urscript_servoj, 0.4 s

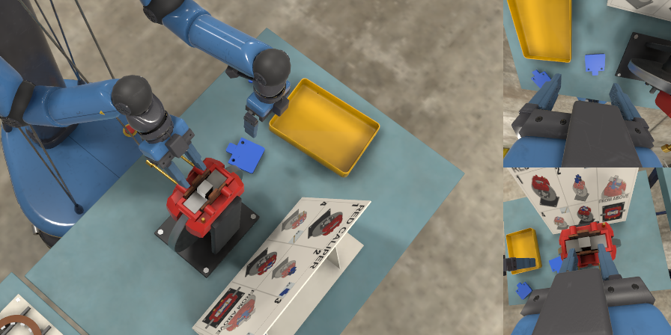R joints -25 13 117 -15 -96 19, 561 -50 324, 60 0 -80, 0 -100 0, 40. L joints -3 24 89 0 -113 3, 570 192 221, 0 0 -100, 0 -100 0, 94. Torso joints 768. Base. Camera 950 -411 1716, -20 30 -93, 77 64 4
servoj([-0.4439, 0.2242, 2.0466, -0.2606, -1.6702, 0.3323]) # right
rq_move(145) # right
servoj([-0.0491, 0.4225, 1.5455, -0.0008, -1.9675, 0.0488]) # left
rq_move(0) # left
set_torso([0.768])
set_base([0.000, 0.000, 0.0000])

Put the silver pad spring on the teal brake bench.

servoj([-0.4184, 0.2769, 1.8725, -0.2359, -1.5741, 0.3433]) # right
set_base([0.000, 0.000, -0.0002])
